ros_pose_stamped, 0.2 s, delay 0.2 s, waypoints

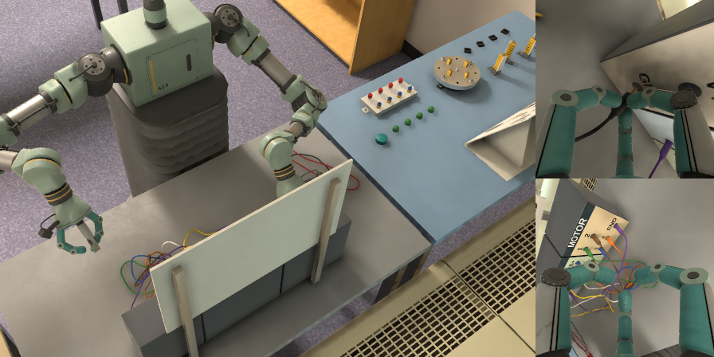R 491 -451 1090, 55 8 -83, -82 -13 -56, 27, tips 0 -21 132, 18 11 133, -18 11 132. L 631 119 911, 70 0 -72, 72 0 70, 10, tips 0 12 132, 12 -6 132, -12 -6 132. Base. Camera 1300 -538 2317, -49 37 -79, 57 82 3
right_pose: {position: {x: 0.4906, y: -0.4506, z: 1.0898}, orientation: {x: -0.726, y: 0.622, z: -0.191, w: 0.221}}
right_gripper: {position: 0.0269}
right_thumb: {thumb_x: 0.0000, thumb_y: -0.0214, thumb_z: 0.1325}
right_index: {index_x: 0.0184, index_y: 0.0111, index_z: 0.1328}
right_middle: {middle_x: -0.0185, middle_y: 0.0111, middle_z: 0.1323}
left_pose: {position: {x: 0.6315, y: 0.1190, z: 0.9110}, orientation: {x: 0.654, y: 0.657, z: 0.266, w: 0.265}}
left_gripper: {position: 0.0096}
left_thumb: {thumb_x: 0.0000, thumb_y: 0.0118, thumb_z: 0.1319}
left_index: {index_x: 0.0123, index_y: -0.0058, index_z: 0.1322}
left_middle: {middle_x: -0.0116, middle_y: -0.0060, middle_z: 0.1322}
base: {forward: 0.0000, left: 0.0000, turn_left: 0.000}

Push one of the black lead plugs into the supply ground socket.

right_pose: {position: {x: 0.4905, y: -0.4504, z: 1.0899}, orientation: {x: -0.726, y: 0.621, z: -0.193, w: 0.222}}
right_index: {index_x: 0.0182, index_y: 0.0113, index_z: 0.1326}
right_middle: {middle_x: -0.0188, middle_y: 0.0112, middle_z: 0.1327}
left_pose: {position: {x: 0.6367, y: 0.1204, z: 0.9104}, orientation: {x: 0.652, y: 0.655, z: 0.272, w: 0.270}}
left_gripper: {position: 0.0000}
left_thumb: {thumb_x: 0.0000, thumb_y: 0.0107, thumb_z: 0.1315}
left_index: {index_x: -0.0026, index_y: -0.0035, index_z: 0.1212}
left_middle: {middle_x: 0.0033, middle_y: -0.0036, middle_z: 0.1212}
base: {forward: 0.0001, left: 0.0000, turn_left: 0.001}
